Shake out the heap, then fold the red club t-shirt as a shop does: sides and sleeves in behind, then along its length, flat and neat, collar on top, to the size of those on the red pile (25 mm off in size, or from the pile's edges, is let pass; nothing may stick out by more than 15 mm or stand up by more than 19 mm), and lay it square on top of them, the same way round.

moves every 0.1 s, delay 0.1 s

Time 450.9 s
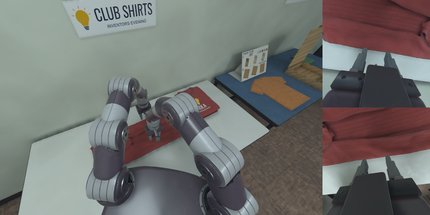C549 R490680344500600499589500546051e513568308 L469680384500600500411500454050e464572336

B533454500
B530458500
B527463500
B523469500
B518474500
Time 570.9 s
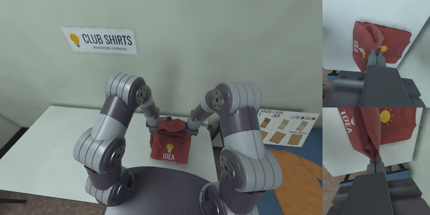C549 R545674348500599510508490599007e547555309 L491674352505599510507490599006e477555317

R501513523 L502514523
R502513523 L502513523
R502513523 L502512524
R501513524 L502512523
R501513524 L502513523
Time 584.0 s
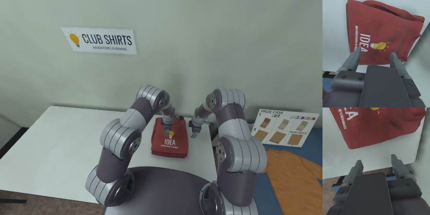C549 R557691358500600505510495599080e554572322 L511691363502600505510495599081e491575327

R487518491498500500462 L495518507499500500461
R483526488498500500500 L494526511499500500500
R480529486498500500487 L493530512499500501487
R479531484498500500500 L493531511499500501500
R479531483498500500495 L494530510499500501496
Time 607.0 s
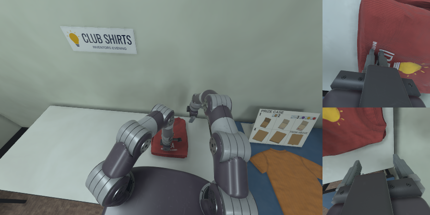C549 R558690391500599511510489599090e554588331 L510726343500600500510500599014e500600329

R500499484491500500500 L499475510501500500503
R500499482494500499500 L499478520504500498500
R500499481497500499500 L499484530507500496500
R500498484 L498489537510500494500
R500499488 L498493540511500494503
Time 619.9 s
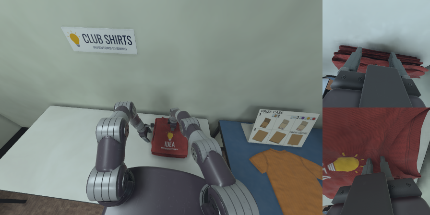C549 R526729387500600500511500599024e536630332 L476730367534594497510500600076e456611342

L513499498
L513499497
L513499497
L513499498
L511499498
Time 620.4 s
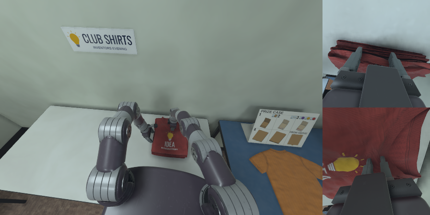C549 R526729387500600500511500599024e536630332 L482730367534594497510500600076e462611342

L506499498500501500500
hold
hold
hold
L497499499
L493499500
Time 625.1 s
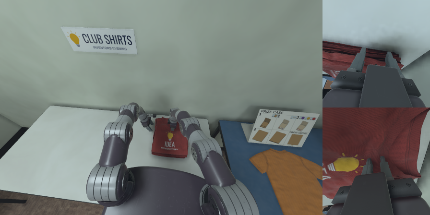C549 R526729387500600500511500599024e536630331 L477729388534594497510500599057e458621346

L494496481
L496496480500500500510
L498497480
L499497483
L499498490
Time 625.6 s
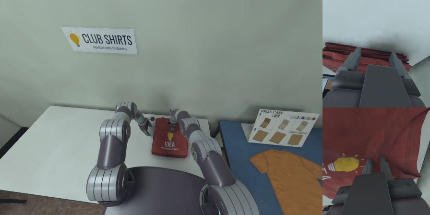C549 R526729387500600500511500599024e536630332 L475728379534594497510499599081e456614345

hold
hold
L501499499
hold
L501499499500500500495
L501499503
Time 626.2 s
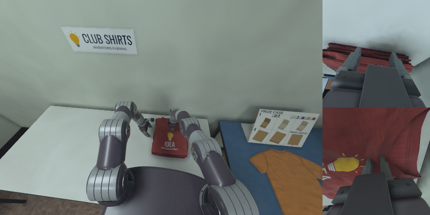C549 R526729387500600500511500599024e536630332 L475728378534594497510500599081e456613345

L501499507501500500489
L502499510502499500500
L502500512502499500492
L502500514503499500500
L503500516503499500492
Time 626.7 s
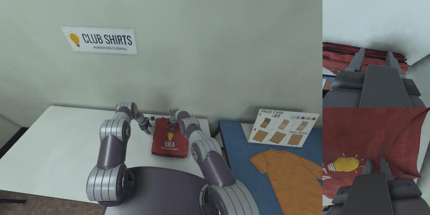C549 R526729387500600500511500599024e536630332 L475728384534594499509498600062e456616346

L503499517503499500500
L503500517503499500492
L503500516503499499500
L502500517503499499492
L502500517503499500500
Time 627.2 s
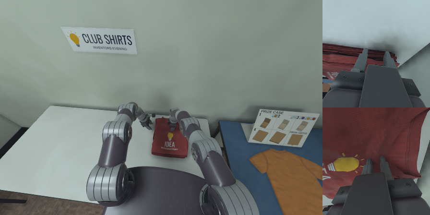C549 R526729387500600500511500599024e536630332 L476729394535594504508492599038e457622346

L503500517503499500492
L503500518504498500500
L504501518504498500492
L505501518505499499500
L507501516505499499500
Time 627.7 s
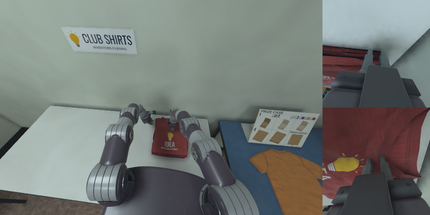C549 R526729387500600500511500599024e536630332 L478730404535593511505487599022e458630346

L509500509503499500500
L510499502502499500500
L512499498
L514498497
L514498497
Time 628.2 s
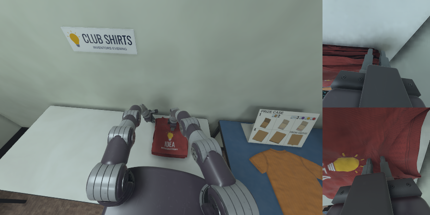C549 R526729387500600500511500599024e536630332 L483730407535592515504483598022e461632345

L512499497500500500497
L507499498
L502498498501500500490
hold
L500499499500500500510
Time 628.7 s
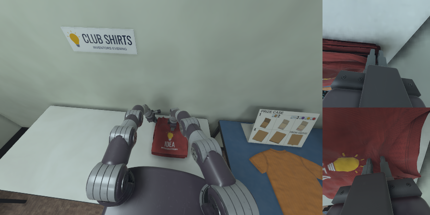C549 R526729387500600500511500599024e536630331 L487730407535592516504482598010e463631345

L501499498
hold
hold
hold
hold
R501496498 L492498499
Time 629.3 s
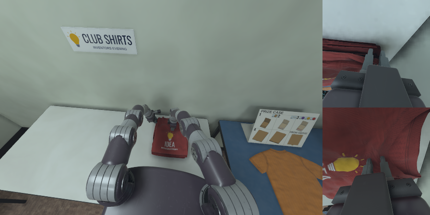C549 R526729387500600500511500599024e536630332 L487730407535592515504482598020e463631345

R502492498 L486496498
R503487497 L487493496500500501500
R505484495 L491489494500500503500
R510480491 L497480490499501505500
R514476487 L503473486497501507500
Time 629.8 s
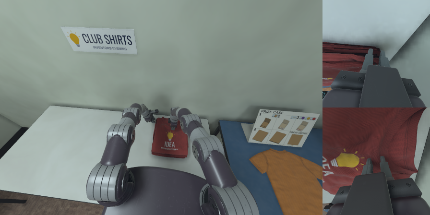C549 R528723385500600500511500599024e537618333 L482727405533593515504483598020e462622346

R516480484 L506476484497501508500
R516487482 L508483484497501508500
R514492479 L511488485497501507500
R514495477499500500497 L514492485497500507500
R514496474 L516494485498500507500
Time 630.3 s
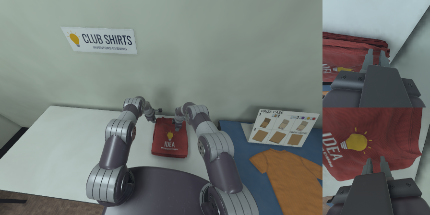C549 R535716376500600500511500599024e541603332 L486717398520597510508488599020e469608346

R513496471 L518494485498501507500
R511497470 L519494485497501507500
R510497470 L519495485497500507500
R507498470 L517497487498500507500
R503499470500500500497 L514498488498501507500
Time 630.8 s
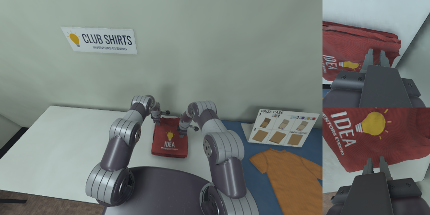C549 R541714360499600500511500599021e543594329 L496715391507600505510494599020e480604344

R499501470 L511500489498500505500
R496502470 L509502490498500502500
R494506471 L508506491498500501500
R493510472500500500496 L507510492498500501500
R494512478 L503512495
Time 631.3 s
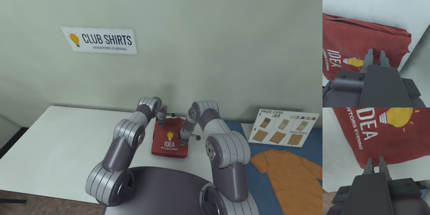C549 R540717345499600500511500599014e541592326 L501717386500600502510498599020e486607343

R496514485 L500514497499500500500
R498518490 L497517499
R499519495 L495519500
R500518497 L494518500
R500514499 L494515500
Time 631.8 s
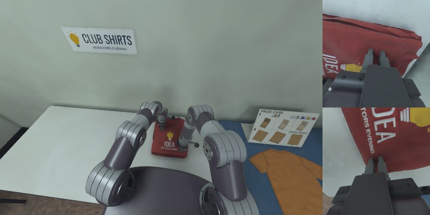C549 R538726338499600500511500599014e539601326 L501726385500600500510500599020e485616343

R500508499500500500500 L496509499
hold
hold
hold
hold
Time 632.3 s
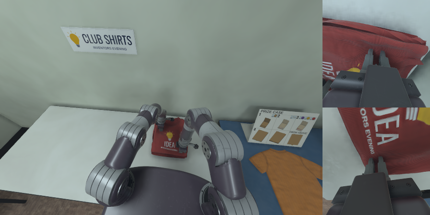C549 R538729339499600500511500599014e539603326 L499729385500600500510500599020e484618343

hold
R500496499 L499492499
R500492499 L499483498
R501484500500499499500 L500478497
R503475501500499499508 L501476497
R504467502 L501480496
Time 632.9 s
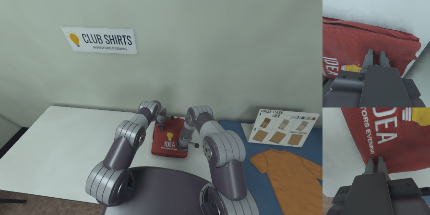C549 R539722339500600500510500600014e540596326 L499721385500600501510499599020e485609343

R505463503500500500525 L501485495
R507462504 L502489495
R508462505500500500521 L502492495
R508462505 L502495494
R509462505499500499520 L502496493
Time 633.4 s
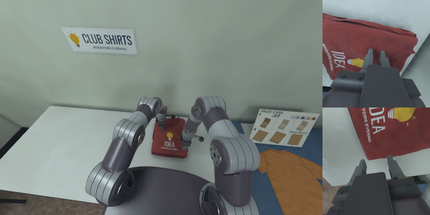C549 R542702342500600501510499600060e544578321 L500716382500600500510500599020e485603342

R511462507 L502496492
R513465508500501500510 L503496491
R518473512 L504498488
R523482515499500500500 L505501484
R526494518 L506508482
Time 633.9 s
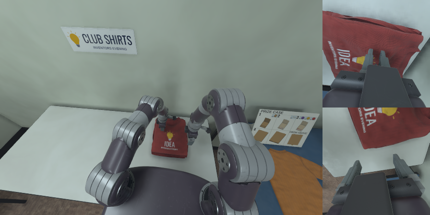C549 R551686348500600500510500599090e551566316 L503715377500600500510500599020e488600340

R525502518 L506516483
R517503512 L501524488
R507501505 L497526495
R501499501 L494523498
L494518499
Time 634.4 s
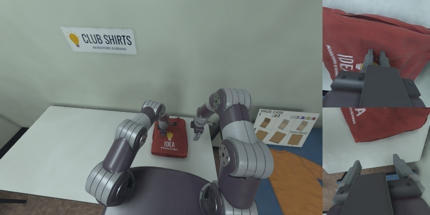C549 R559687353500600499510501599090e555569318 L503727372500600500510500599020e489609340

L496510499
hold
hold
hold
R503498499501500500500 L499492499500500500508
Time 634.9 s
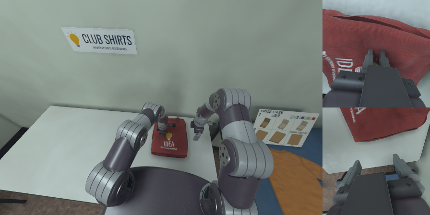C549 R559687353500600500510500599090e555569319 L502729372500600500510500599020e488611340

R507497498 L500483500500500500521
R510496496501500500500 L501476500
R513496495 L503470501501501499516
R515495494501500499500 L506465502
R515495493502500499500 L510463503501500499514
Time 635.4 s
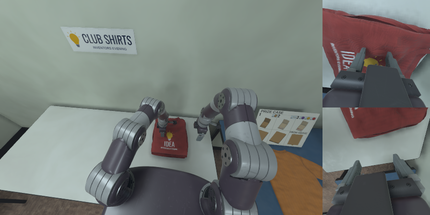C549 R565685352500600501510499599090e559567316 L504716373501600502511498599057e489599339

R516496493 L515462505502500499500
R515497493 L519464505502500499513
R514497493 L522466506502500499500
R514497493501500499500 L524468506502500498508
R514496492 L527469507503500497500
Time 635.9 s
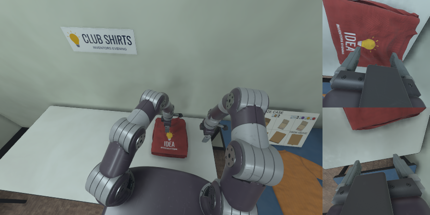C549 R574684348501600503510496599090e564565314 L514697377503600506511494599092e492585334

R514496491 L527471507503500497500
R513496491 L525474507503500498500
R513496490 L522477507504500497500
R512497489 L519483507504500497500
R510497490 L515488506503500497500
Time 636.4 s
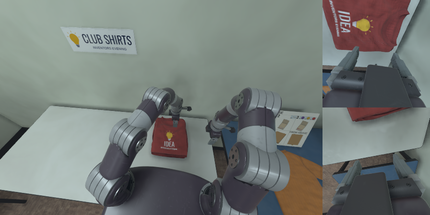C549 R581682343501600504510496599090e569563311 L528684381508599513510487599092e496580330

L509493503
R501498498
R499499499
hold
hold
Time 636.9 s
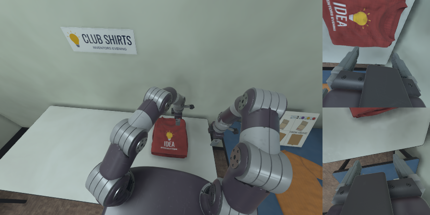C549 R583682342501600504510496599090e570562310 L530682382510599514510485598092e496580330

hold
L498499499
L497500499
hold
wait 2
L498498488500500501500
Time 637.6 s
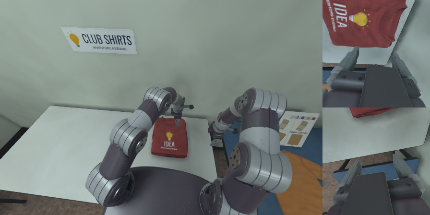C549 R583682342501600503510496599090e570562310 L530683382510599514510485598092e496579330

L497498476499500502500
L497498471498500502500
L496498471497500501500
L496498472497500501500
L497498475497499501500
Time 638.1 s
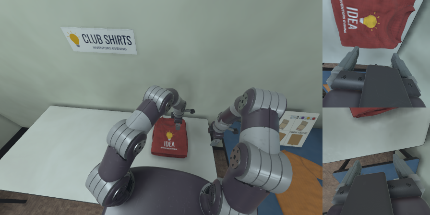C549 R583682342501600503510496599090e570562310 L529682370507599511510488599092e497573324

L498499485
L498499494
hold
L499499499
L498499499
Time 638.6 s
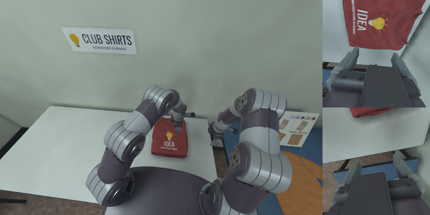C549 R583682342501600503510496599090e570563310 L528682364507599509510490599092e497571323

L489499500500500501500
L479499502
L472498504
L465498505500500501500
L459498505
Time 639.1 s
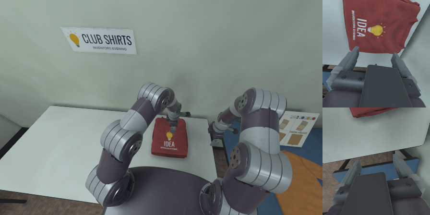C549 R583682342501600504510496599090e570563310 L517681366505599509510491599092e491569325

L456498505499500502500
L459497505
L463498504
L469498503500500501500
L475499502
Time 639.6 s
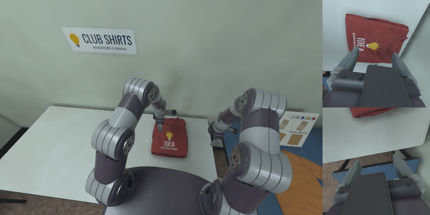C549 R583682342501600504510496599090e570563310 L496681368504600508510492599092e480566327

L486499501
L495499500500500501500
hold
hold
L500499499
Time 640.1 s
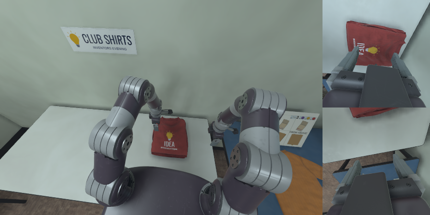C549 R583682342501600504510496599090e570562310 L492681369503600508510492599092e478566328

hold
L491498498
L476497496501500501500
L465497495
L462496495
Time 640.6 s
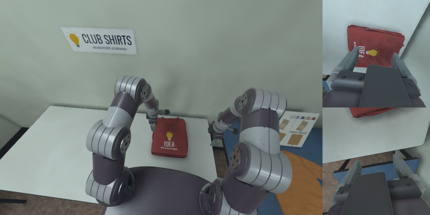C549 R583682342501600503510496599090e570563310 L484680368502600509510491599092e473563327

L470497496
L486498497
hold
hold
hold
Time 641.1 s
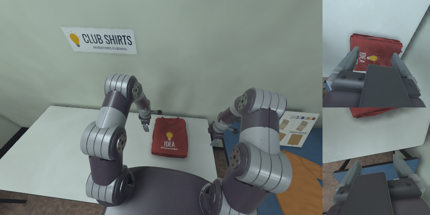C549 R583682342501600503510496599090e570563310 L476679367502600508510491599092e469562327

hold
L488499495
L475498491500500501500
L466496488
L461496486500500501500
